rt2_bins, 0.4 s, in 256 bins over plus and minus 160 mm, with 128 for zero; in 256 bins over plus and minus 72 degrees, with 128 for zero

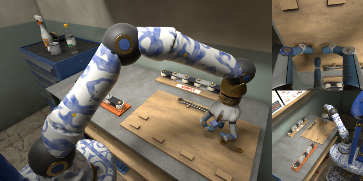R 492 -315 68, 0 0 -100, 57 82 0, 27, tips 0 -21 132, 19 10 133, -19 11 132. Base. Camera 29 -342 542, 61 54 -58, 63 -78 -7

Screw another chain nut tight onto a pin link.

0 130 109 106 128 128 138 206 128 128 128 128 128 128 128 128 128 128 128 128
